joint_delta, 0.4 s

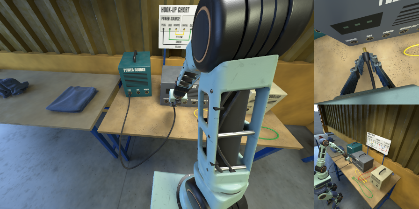R joints -28 20 -21 124 21 14 -14, 529 74 119, 42 4 -91, 8 -100 0, 23. Torso joints 345. Base. Camera 0 143 662, 69 7 -72, 10 -100 0

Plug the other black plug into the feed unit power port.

R714515614515567470341477
